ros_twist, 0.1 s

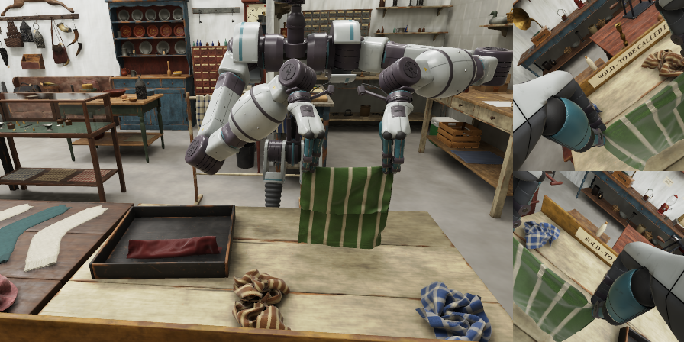R 606 52 1077, 0 0 -100, 98 18 0, 0, tips 17 47 154, 26 64 155, 5 63 155. L 602 259 1077, 1 1 -100, -100 10 -1, 0, tips 18 -49 154, 26 -64 155, 6 -63 155. Base. Camera 1499 11 1402, -93 -11 -36, -11 99 -2

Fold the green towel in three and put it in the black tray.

right_twist: {linear: {x: -0.003, y: -0.049, z: 0.086}, angular: {x: 0.00, y: 0.00, z: 0.00}}
right_gripper: {position: 0.000}
right_thumb: {thumb_x: 0.000, thumb_y: 0.000, thumb_z: 0.000}
right_index: {index_x: 0.000, index_y: 0.000, index_z: 0.000}
right_middle: {middle_x: 0.000, middle_y: 0.000, middle_z: 0.000}
left_twist: {linear: {x: -0.003, y: -0.044, z: 0.092}, angular: {x: 0.00, y: 0.00, z: 0.00}}
left_gripper: {position: 0.000}
left_thumb: {thumb_x: 0.000, thumb_y: 0.000, thumb_z: 0.000}
left_index: {index_x: 0.000, index_y: 0.000, index_z: 0.000}
left_middle: {middle_x: 0.000, middle_y: 0.000, middle_z: 0.000}
cmd_vel: {linear: {x: 0.000, y: 0.000}, angular: {z: 0.00}}
